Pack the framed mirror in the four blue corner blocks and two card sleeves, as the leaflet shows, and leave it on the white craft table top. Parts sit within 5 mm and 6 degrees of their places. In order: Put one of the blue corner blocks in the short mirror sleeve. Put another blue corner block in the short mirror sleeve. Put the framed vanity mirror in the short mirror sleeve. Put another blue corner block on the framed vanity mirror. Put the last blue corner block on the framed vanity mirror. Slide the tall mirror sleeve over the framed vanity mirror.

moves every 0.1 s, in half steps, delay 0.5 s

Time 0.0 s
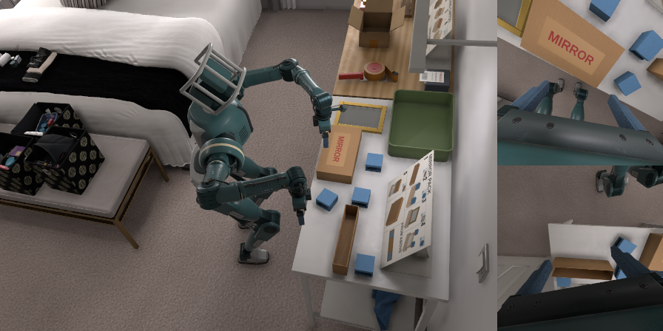C552 R485861470500600500500500600110e412802456 L518871567500600500500500400110e487829634

hold
R502508504504494496500
R506522510510486492478
R512540518518476484500
R515554528525464475500
R517562538525458469500e471572473
R519566544525458465500e476544487
R521570547523460463500
R519572544521462458500
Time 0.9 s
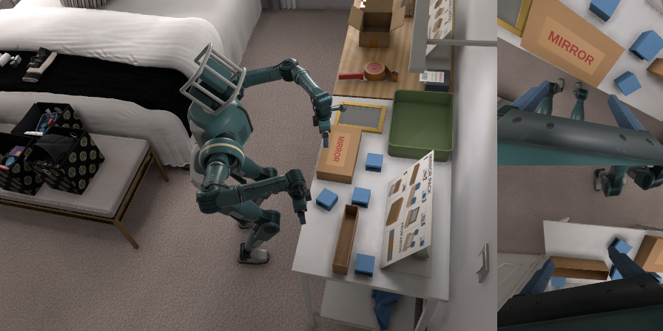C552 R486865472504600505493495600097e411805454 L518871568500600500500500400110e487829634

R519574544519462456500
R521576547517464454500
R525578551515468456500
R531580553511472458500
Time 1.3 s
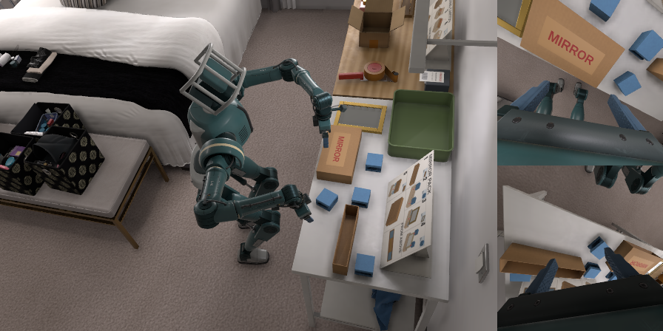C552 R490879480523593529460483590088e405819449 L518871568500600500501500400110e487829634

R531568547507482468500
R525550539504492484500
R515532524
R508516512
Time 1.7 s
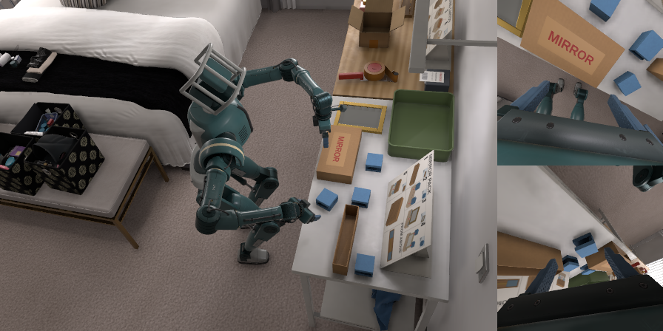C552 R495896491541577550432489572088e404826447 L518871567500600500501500400110e487829634

R504506504
hold
hold
R500502502
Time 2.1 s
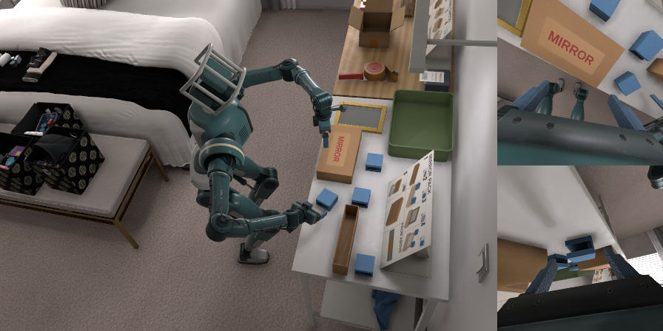C552 R501909501548565559422500563088e413840446 L518871568500600500501500400110e487829634

R510510510
R522520521498500500500
R523524525498502500500
R521524525
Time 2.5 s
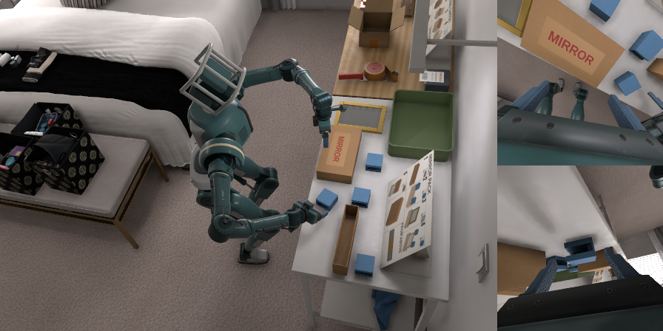C552 R502910501548565559423500563088e413841446 L518871567500600500501500400110e487829634

R519524522
R518524520
R516524520
R516520518
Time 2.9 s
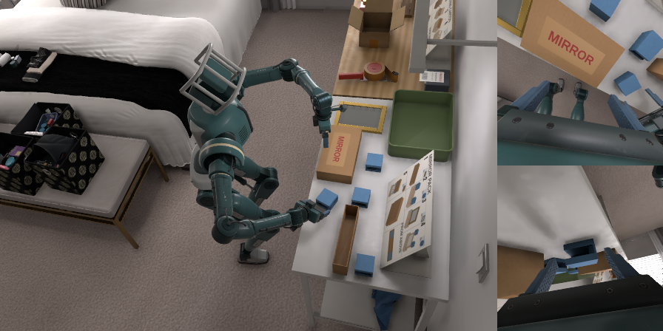C552 R505913504548566558423500563088e416845446 L518871567500600500501500400110e487829634

R510512510
R502504504
hold
R500500500500500500460
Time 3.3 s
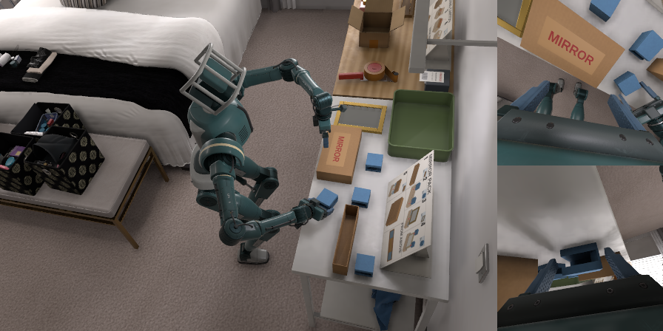C552 R509919509548566558423500564088e421852447 L518871567500600500501500400110e487829634

R500500500500500500460
R500500500500500500460
R500500500500500500460
R500500500500500500490
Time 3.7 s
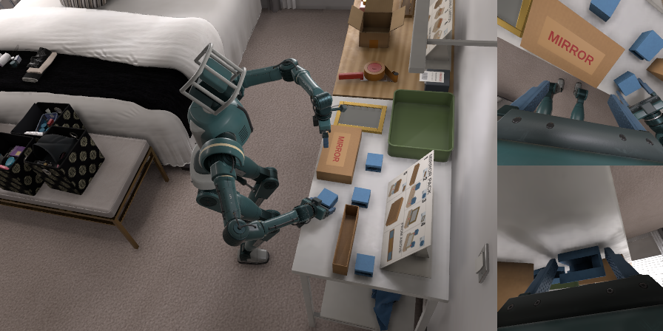C552 R511921511548566558423500564088e424855448 L518871567500600500501500400110e487829634

R500500500500500500490
R500500500500500500490
hold
hold
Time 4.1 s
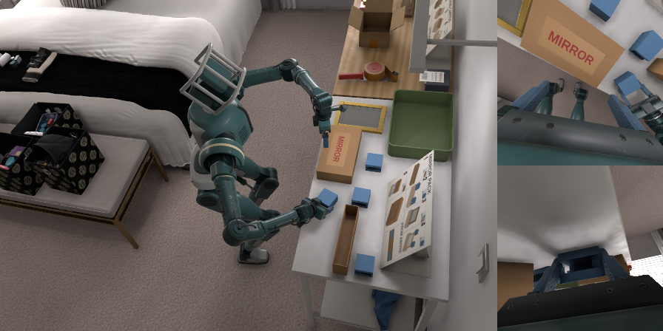C552 R511921511548566557423500564070e424855448 L518871567500600500501500400110e487829634

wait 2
R500474500
R500446498498498498500
R502420488488492492500
R507404478478486485500
R511404464466480481500
R515410452457472475500
R515422446455468475500
R515432440453466475500
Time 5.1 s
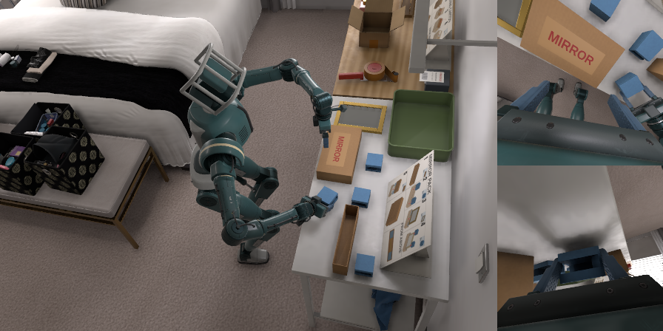C552 R511915511548566557423501564069e422852447 L518871567500600500501500400110e487829634

R517442438453466477500
R517448438452466481500
R515456436450466483500
R516460434450464485500
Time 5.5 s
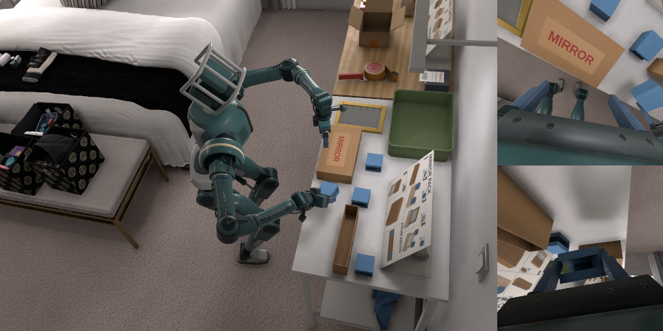C552 R513892502550573546415531543069e418844446 L518871568500600500501500400110e487829634

R518466434452462487500
R518472432450462489500
R516478432450462491500
R516482432450462493500
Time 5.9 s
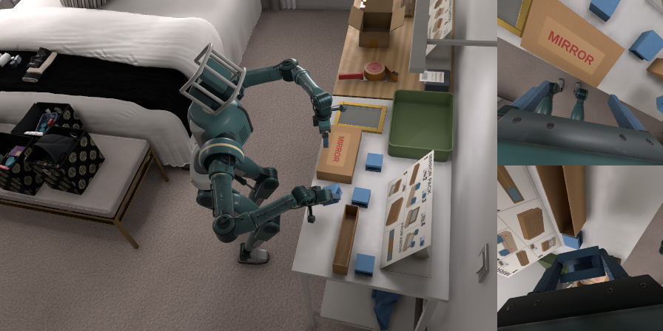C552 R516881490552578534415552510069e417842446 L518871567500600500501500400110e487829634

R516490430450460497500
R516498432450460499500
R516506434450460501500
R513516436452462503500
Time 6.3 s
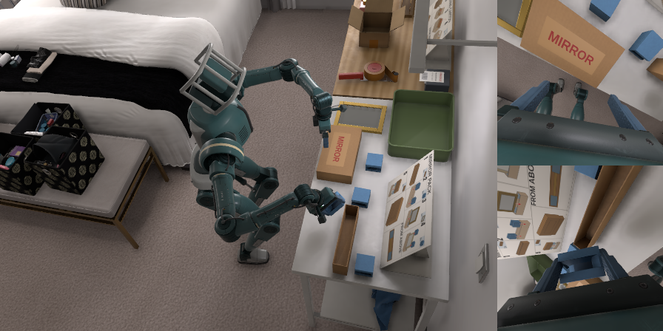C552 R519873475553583518424556466069e420843446 L518871567500600500501500400110e487829634

R511536438454462507500
R511552444456464507500
R507558462472478505500
R502552482490492502500
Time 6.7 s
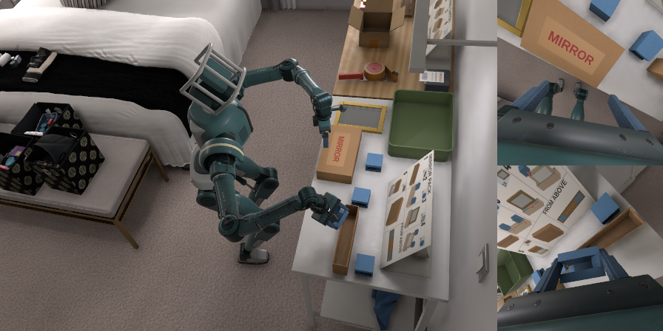C552 R523871459552585500445534423069e424845447 L518871567500600500501500400110e487829634

R500534492
R500516496
R500504498500500500500
R500500500
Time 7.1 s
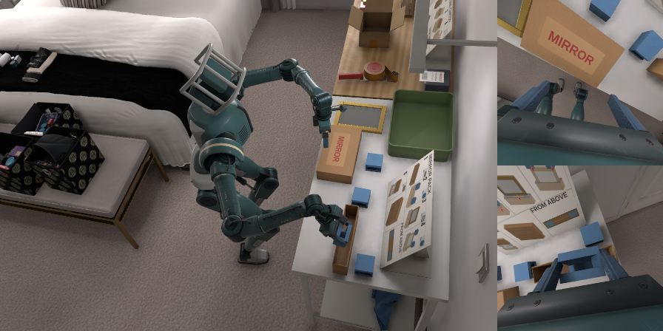C552 R525878447550586487466505406069e425846447 L518871567500600500501500400110e487829634

hold
hold
hold
R500510496
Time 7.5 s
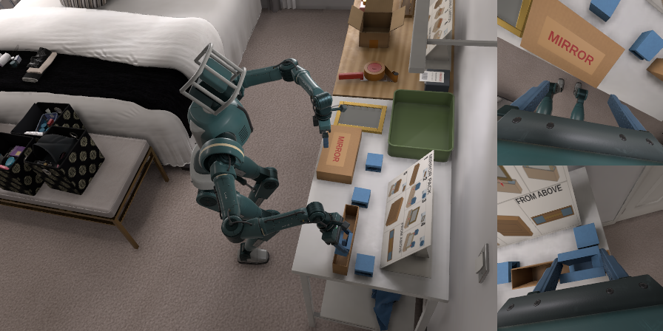C552 R526886444550585485470501405069e424847447 L518871567500600500501500400110e487829634

R498520492
R500520494500502498500
R500514498498502494500
R500508500496500490500
R498504502496500488500
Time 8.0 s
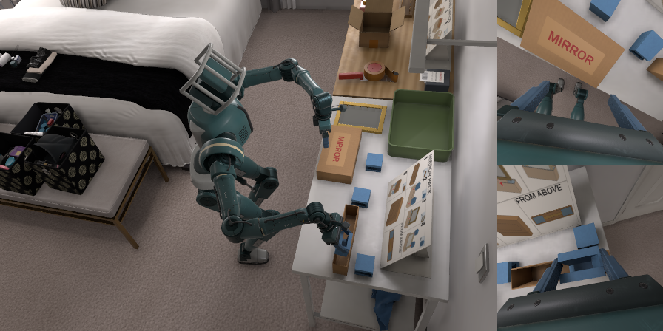C552 R526886444550585485470501405069e424847447 L518871567500600500501500400110e487829634

R496504502496500486500
R494504502494500484500
R492512502496500486500
R494522504498498492500
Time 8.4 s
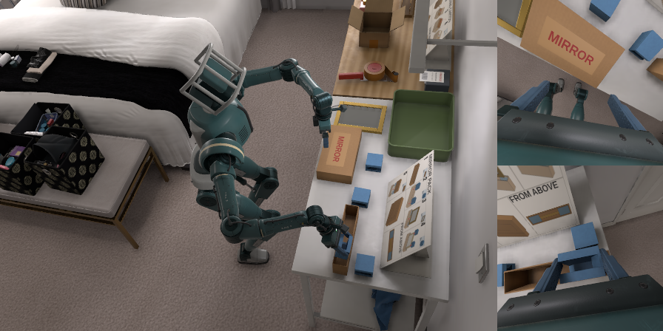C552 R526890443552584483469501405069e423847447 L518871567500600500501500400110e487829634

R496538504
R496548500
R498554500
R498554502
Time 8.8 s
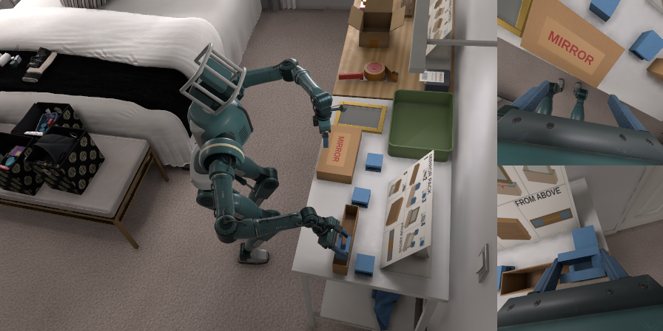C552 R525892443562576480469501405069e417843446 L518871567500600500501500400110e487829634

R500544502
R500532500
R500518498
R500508500
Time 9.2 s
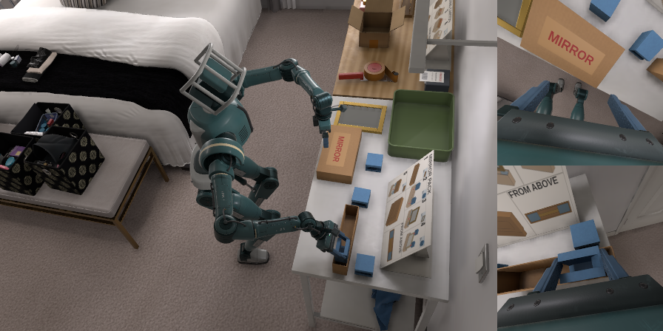C552 R524900443563575480469501405069e417843446 L518871567500600500501500400110e487829634

hold
hold
hold
R500500500500500498510
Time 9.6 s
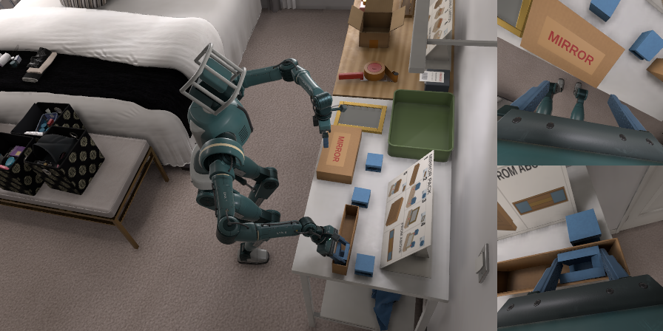C552 R524909444563575480469501405069e419846446 L518871567500600500501500400110e487829634

R500500500500500498507
hold
hold
hold
hold
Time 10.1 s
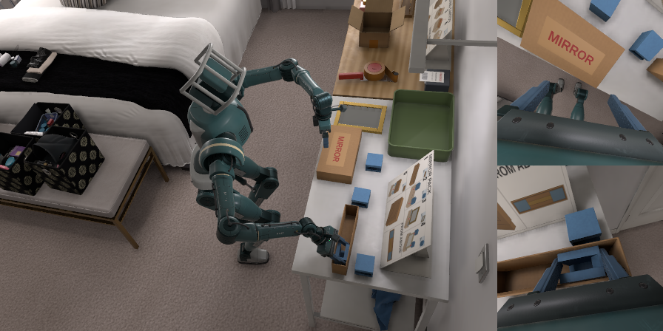C552 R524909444563575480469501405069e419847446 L518871567500600500501500400110e487829634

hold
hold
R498498502496504506500
R494492502490512516500
R494486504483518522500
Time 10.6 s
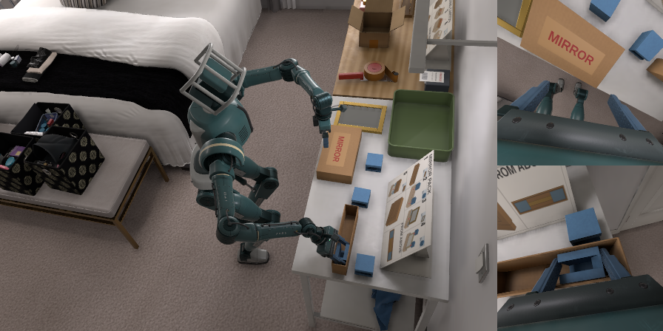C552 R524909444564575480469501405076e418846446 L518871567500600500501500400110e487829634

R492482504479522528500e544522509
R492484504477522529500e554526513
R496484504475520531500
R496490506475518531500
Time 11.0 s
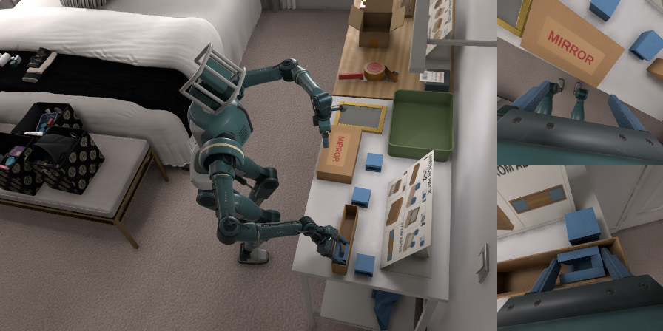C552 R524909444560576477467498406076e419847446 L518871567500600500501500400110e487829634

R496490506477516527500
R498492504484512520534
hold
hold
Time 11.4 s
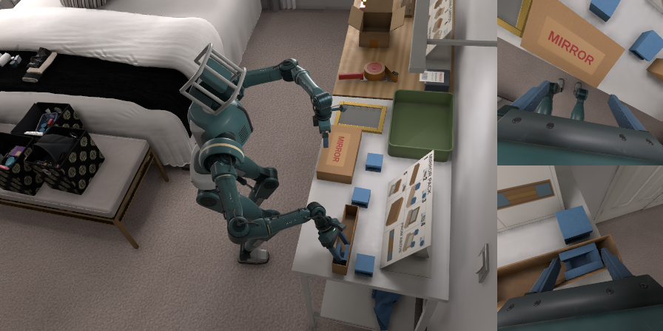C552 R522905445535582454455472415076e431854449 L518871568500600500501500400110e487829634

hold
hold
hold
R496506492
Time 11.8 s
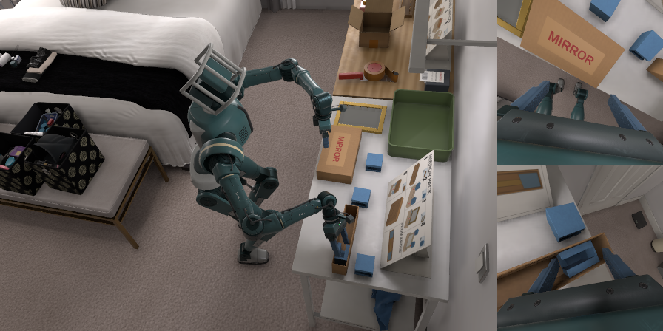C552 R522903446519580443453456423086e440857453 L518871568500600500501500400110e487829634

R491516478
R489518470
R489512468
R491504470
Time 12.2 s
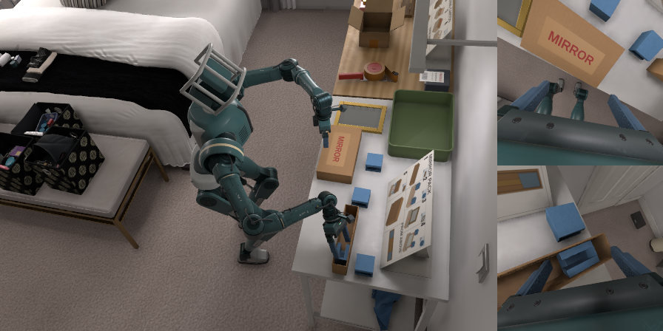C552 R522903446519580443453456423110e440858453 L518871567500600500501500400110e487829634

R491500472
R492498480
R496500488
R500500496
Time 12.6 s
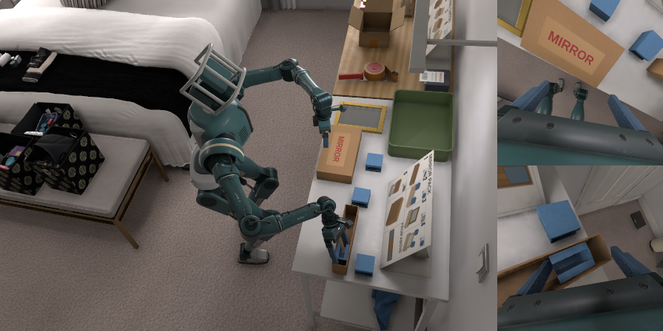C552 R519906440519580443453456423110e437857452 L518871567500600500501500400110e487829634

R500500498
hold
hold
R498476512
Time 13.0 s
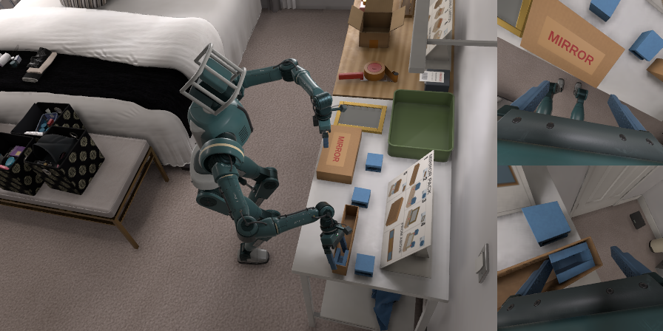C552 R518906436519580443453456423110e435856451 L518871567500600500501500400110e487829634

R497448524
R497430532
R497426538502498498500
R497422558512490498500
R498420580526482499500
